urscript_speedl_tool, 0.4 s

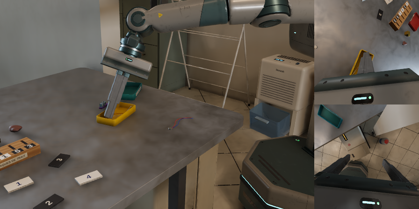R 7 231 1351, 0 100 0, -26 0 96, 128. L -127 385 862, -32 88 -35, -92 -38 -10, 0. Camera 414, 0 38 92, 100 -1 0

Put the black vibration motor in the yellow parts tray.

speedl(in_tool([0.000, 0.000, 0.000, 0.00, 0.00, 0.00]), a=5) # right
rq_move(0) # right
speedl(in_tool([-0.005, -0.005, -0.001, 0.00, 0.00, 0.00]), a=5) # left
rq_move(253) # left
